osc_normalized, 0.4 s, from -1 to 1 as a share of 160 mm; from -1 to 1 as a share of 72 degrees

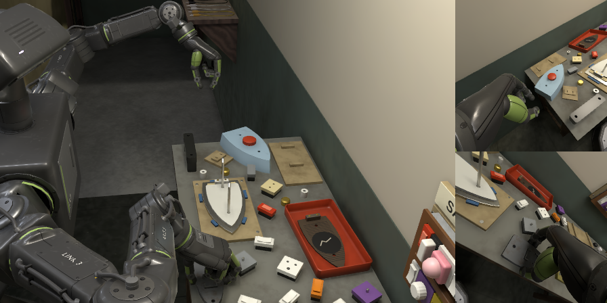R 369 -166 17, 1 0 -100, 100 -1 1, 52, tips 15 12 125, 23 79 125, 6 78 125, -10 41 57, -21 40 52. L 437 427 164, -7 -34 -94, -98 20 0, 7, tips 16 -31 124, 15 -63 125, 7 -43 74, -10 -40 66, -22 -39 59. Base. Camera 271 -856 782, 15 82 -55, 99 -16 3

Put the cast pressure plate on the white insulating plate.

[-0.003, 0.000, 0.241, 0.000, 0.000, 0.000, 0.23, 0.000, 0.000, 0.000, 0.000, 0.000, 0.000, 0.000, 0.000, 0.000, 0.000, 0.000, 0.000, 0.000, 0.000, 0.000, 0.002, -0.001, 0.000, 0.000, 0.000, 0.000, 0.85, 0.000, 0.000, 0.000, 0.000, 0.000, 0.000, 0.000, 0.000, 0.000, 0.000, 0.000, 0.000, 0.000, 0.000, 0.000, 0.000, 0.000, 0.000]
